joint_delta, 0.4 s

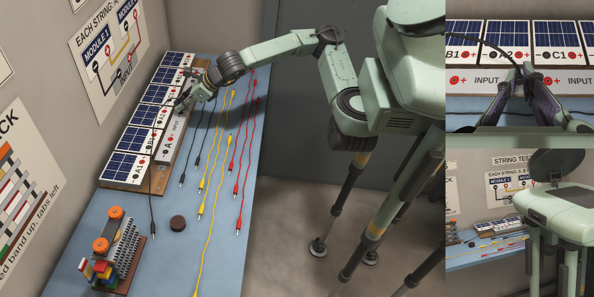R joints 87 101 -80 125 -108 61 51, 749 -155 68, 70 -3 -72, -5 -100 0, 11. Torso joints 573. Camera 499 699 806, 8 -67 -74, -99 -12 -1

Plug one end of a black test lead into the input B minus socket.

R498502501500499504507515
